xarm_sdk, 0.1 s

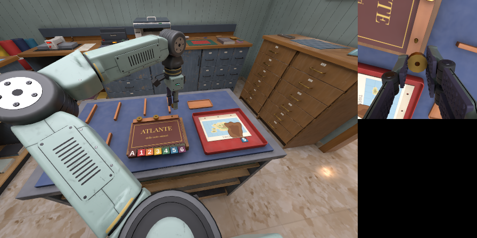R 678 -61 1007, 0 0 -100, 96 27 0, 24. Base. Camera 236 -13 1350, 70 -11 -71, -16 -99 0
arm.set_servo_cartesian([677.9, -61.3, 1006.9, 179.8, -0.1, 105.9])
arm.set_gripper_position(171)
base.move(0.0, 0.0, 0.0)

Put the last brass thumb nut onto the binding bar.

arm.set_servo_cartesian([672.3, -52.2, 1001.9, 180.2, -0.3, 106.6])
arm.set_gripper_position(106)
base.move(0.1, 0.0, 0.0)
